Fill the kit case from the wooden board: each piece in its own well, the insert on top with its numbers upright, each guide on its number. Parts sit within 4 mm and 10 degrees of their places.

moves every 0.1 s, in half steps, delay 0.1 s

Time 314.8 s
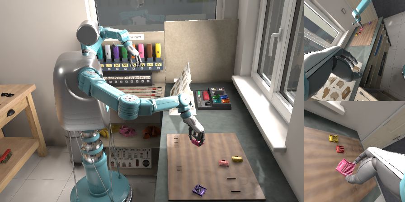C526 R548687514495600505573507432027t515518624i515576626m506545563e466626497 L462632666500600500423500564030t515476625i521431625m504431625e395588735

R531498504500414500500
R516502503500414500500
R506500504502414499500
R493500505500414500500
R489500504499420498500
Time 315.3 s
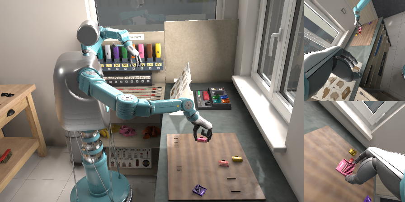C526 R553686515492600500600508503027t515518624i515576626m506545563e463625494 L462632666500600500423500564030t515476625i521431625m504431625e395589735

R489500504499434498500
R489502504500452500500
R492500503500474500500
hold
hold
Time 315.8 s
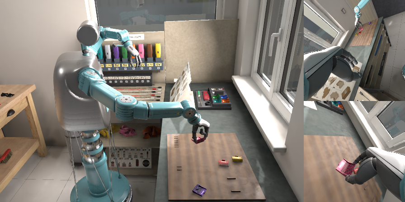C526 R551686516494600497589507545027t515518624i515576626m506545563e463626494 L462633666500600500423500564030t515476625i521431625m504431625e395589735

hold
hold
B501500501
B506501510
Rt502508499 B514502526
B523504544
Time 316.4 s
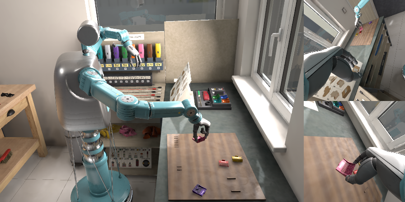C526 R554686519494600497588506547027t515518624i515576626m506545563e465626496 L462632668500600500422500563030t515476625i521431625m504431625e395589736

R504502505 B530505557
B533506563
B533506561
B529505554
B522503541
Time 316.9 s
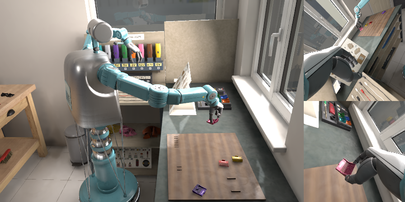C526 R585686571495600495575507566027t516518625i515575626m506545563e505627528 L461633694500600500410500543030t515476625i521431625m504431625e379589744

Rt500509499 B512502524
B505500511
B507499515
B517497532
B527497549
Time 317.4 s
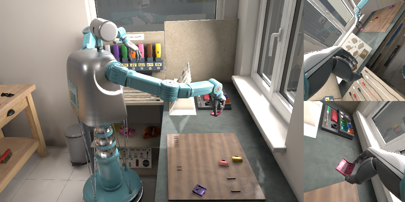C526 R593686590496600495569506572027t516518625i515575626m506545563e518626541 L458632701501600500406500535030t515476625i521431625m504431625e373588745

B532496559
B534496562
B532496558
B526497548
B517498533
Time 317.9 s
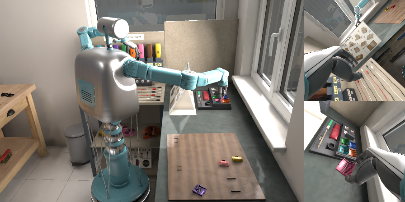C526 R609686640497600494552507585027t516518625i515575626m506545563e546627575 L455633720500600500401500514030t515476625i521431625m504431625e361589743

B508499515
B505498511
B511494523
Rt499508499 B521490541
B528488555
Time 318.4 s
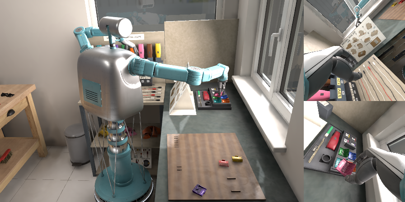C526 R612686656497600494545506589027t516518625i515575626m506545563e552626585 L451632724501600500400501506030t515476625i521431625m504431625e358589742

B531487561
B531486560
B527488552
B519491539
B510496520
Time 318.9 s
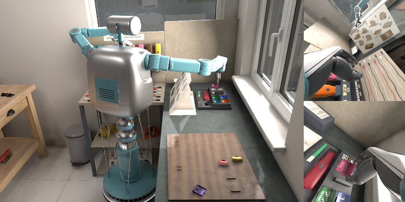C526 R617686704498600493526507596027t515518625i515575626m506545563e573627621 L446633737500600500401500485030t515476625i521431625m504431625e350589734

hold
hold
hold
hold
hold
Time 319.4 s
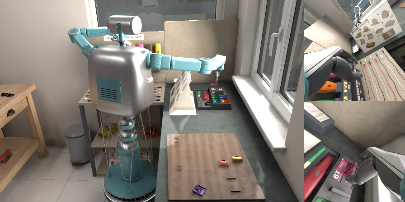C526 R616686708499600493524507597027t515518625i515575626m506545563e576627628 L445633738500600500401500483030t515476625i521431625m504431625e349589733

hold
R499500498500498500500
R504504492501486502500
R505514485501476502500
R504542488501480502500
R502566493500490500500
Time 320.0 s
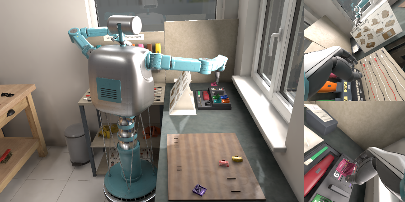C526 R617688706499600494513506599027t515518625i515575626m506545563e575629629 L445633738500600500401500483030t515476625i521431625m504431625e349589733

R499566498
R502548499
R500524500
R500508500
hold
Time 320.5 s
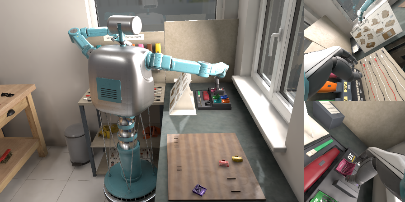C526 R617700706499600493511507599027t515518625i515575626m506545563e574633632 L445633738500600500401500483030t515476625i521431625m504431625e349589733

Rt501509499
R500500500
hold
hold
R499500498
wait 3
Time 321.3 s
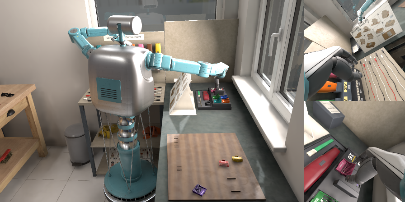C526 R617700706499600493511507599027t515518625i515575626m506545563e574633631 L445633738500600500401500483030t515476625i521431625m504431625e349589733

R500502500
R499504498
R499506498
R500506500
R500508500
R500508500
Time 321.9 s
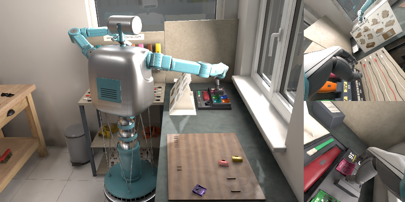C526 R617702705499600493511507599027t515518625i515576626m506545563e574634632 L445633738500600500401500483030t515476625i521431625m504431625e349589733

hold
hold
R500500500
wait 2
Rt500504499i500495499
Rt500501500i500500501
Rt500499500i500501500
Rt500498500i500501500
Rt500498500i500502499
Rt500497500i500503500
hold
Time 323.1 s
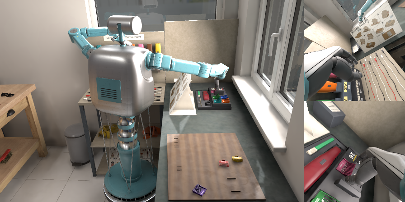C526 R617703705499600493511507599031t515516624i515578626m506545563e574634632 L445633738500600500401500483030t515476625i521431625m504431625e349589733

Rm500500501
hold
hold
hold
hold
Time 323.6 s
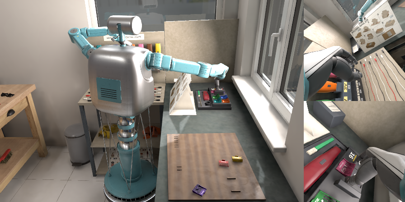C526 R617703705499600493511507599034t515514625i515580626m506545563e574634632 L445633738500600500401500483030t515476625i521431625m504431625e349589733

R500476500m500499501
R501452504500506500500t500497500i500503500m500499505
R504434524500532500500i500503499m500499507
R505434543500560500500m500499507
R502450552500576500500m500500506e504468518
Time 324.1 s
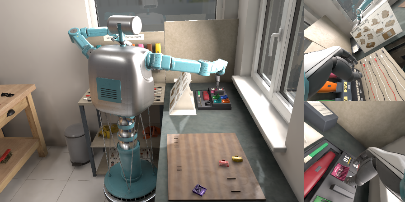C526 R618692708498600493525507596036t515511625i515583626m506543569e575631630 L445632738500600500401500483030t515476625i521431625m504431625e349589733

R500468549500584500500
R491470535500586500500
R481462519502590499500
R470448500502592499500
R462438482502592499500
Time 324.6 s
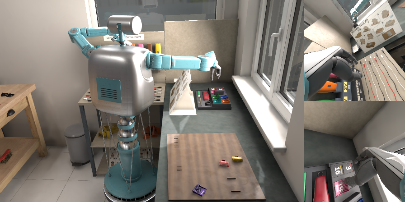C526 R615682717494600497585507552037t515511625i515583625m506543574e575625636 L445633738500600500401500483030t515476625i521431625m504431625e349588733

R461440476499580498500
R465454474500562500500e500480513
R477472483498536501500
R490488491498514501500
hold
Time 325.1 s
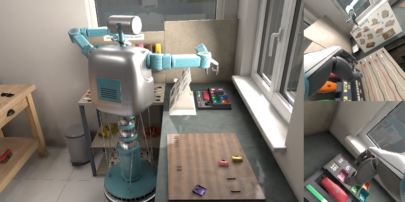C526 R607670712494600500600506501037t515511625i515583625m506543574e575620639 L445633738500600500401500483030t515476625i521431625m504431625e349588733

hold
hold
B495500493
B484500478
B472500460
B462500446
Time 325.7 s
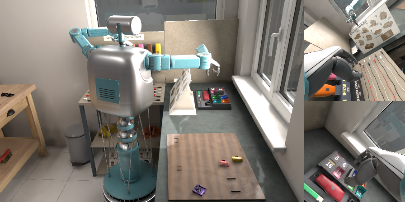C526 R609671697494600500600506495037t515511625i515583625m506543574e572620625 L448633733500600500401500490030t515476625i521431625m504431625e352589733

R501498496 B458501440
B460501443
B466501452
B477500468
B490500485
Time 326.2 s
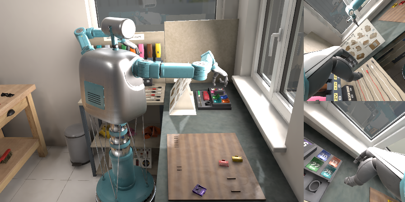C526 R607670646494600502597506476037t515511625i515583625m506543574e558620583 L456632711500600500400500509030t515476625i521431625m504431625e362588731

B493498488
B484495475
B471492457
B462490444
B459489441
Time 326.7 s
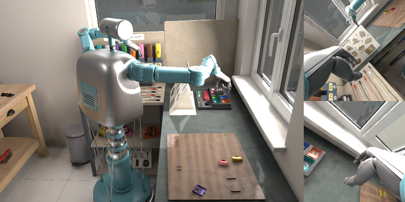C526 R604670613494600502593506464037t515511625i515583625m506543574e548620557 L463632697500600500402500521030t515476625i521431625m504431625e371588727

B462490446
B471493458
B483496475
B493497488
B492495484
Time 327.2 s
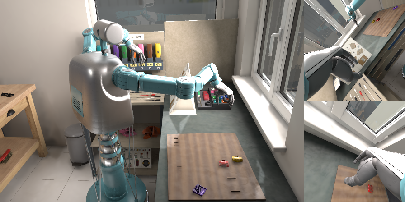C526 R596670577495600503588506452037t515511625i515583625m506543574e532620528 L467632679500600500406500534030t515476625i521431625m504431625e381588721

B483490468
B473485451
B466481441
B465481439
B468483445
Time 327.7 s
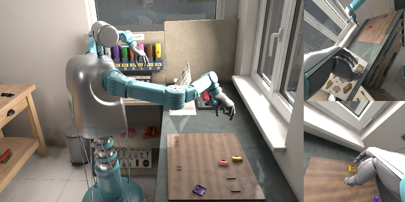C526 R585670536495600504579506439037t515511625i515583625m506543574e518620503 L473632657500600500412500548030t515476625i521431625m504431625e392588714

B476487457
B486492474
hold
hold
hold
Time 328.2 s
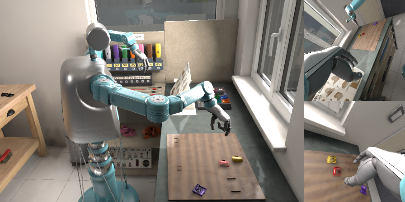C526 R573670510496600505572506431037t515511625i515583625m506543574e499620479 L476633642500600500418500557030t515476625i521431625m504431625e403588705

hold
hold
hold
hold
hold
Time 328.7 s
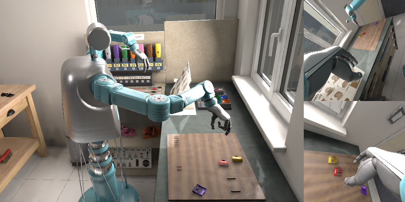C526 R573670510496600504572506431037t515511625i515583625m506543574e499620479 L476633642500600500418500557030t515476625i521431625m504431625e403588705

hold
R499502498500502500500
R493516487501510504500
R481542464506530511500e496504495
R462568437508554516500e492504490
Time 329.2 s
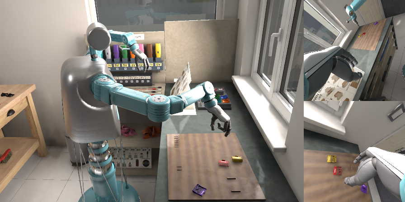C526 R572673508494600506568508427037t515511625i515583625m506543574e499621479 L475633642500600500418500557030t515476625i521431625m504431625e403588705

R444588410505576519500e489506487
R426596388499592522500e489508487
R410592375492604520500e489510487
R404576375484606514500e486510484
R405558383478600510500e488508485
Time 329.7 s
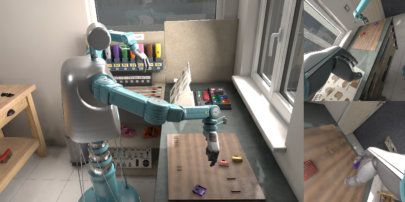C526 R552697478486598514486512402037t515511625i515583625m506543574e496623475 L475632642500600500418500557030t515476625i521431625m504431625e403588705

R416540403477584508500e489508487
R436522429481562505500e495508491
R462510458486538503500e499506496
R485504482
R497502497498502501500
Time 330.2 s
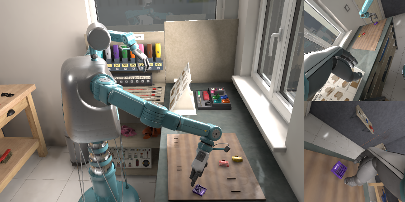C526 R538703462488599507441498420037t515511625i515583625m506543574e494624473 L475632642500600500418500557030t515476625i521431625m504431625e403589705

hold
hold
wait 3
R503498501
hold
R503500501
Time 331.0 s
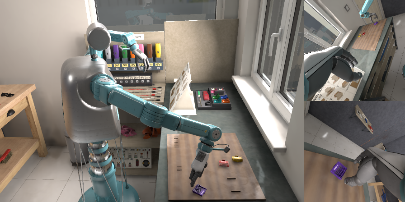C526 R538703462487599506441498419037t515511625i515583625m506543574e494625473 L475633642500600500418500557030t515476625i521431625m504431625e403589705

hold
hold
hold
R498514501
R498528501
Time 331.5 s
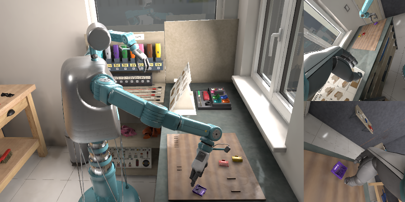C526 R538704462487599506441498419037t515511625i515583625m506543574e494625473 L475632642500600500418500557030t515476625i521431625m504431625e403589705

R500538500
R500538500498500501500
R500536500
R500530500500500500500
R500518500
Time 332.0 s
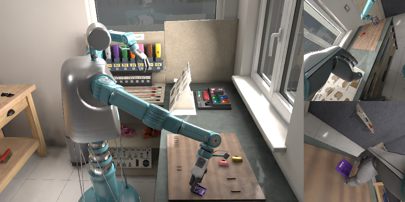C526 R538713462487599506441497420037t515511625i515583625m506543574e496629477 L475633642500600500418500557030t515476625i521431625m504431625e403589705

hold
hold
Rt500503500i500497500
Rt500505500i500494500
hold
Rt500504500i500495500
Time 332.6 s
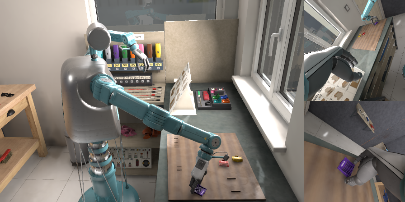C526 R538714462487599506441497420032t515514625i515579625m506543574e496631478 L475633642500600500418500557030t515476625i521431625m504431625e403589705

Rt500503500i500495500
Rt500503500i500495500
Rt500501500i500499500
Rt501505499i501496499m500500499
Rt501508499i501493499m500500497
hold
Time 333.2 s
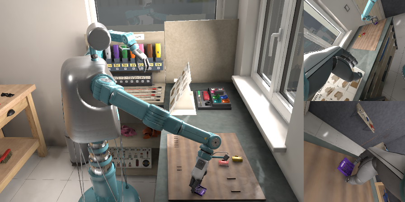C526 R538714462487599506441497420028t515516625i515575625m506543574e496631478 L475633642500600500418500557030t515476625i521431625m504431625e403589705

Rt501508499i501492499m500500497
Rm500500497
Rm500500497
Rt500508499m500500497
hold
Rm500500497
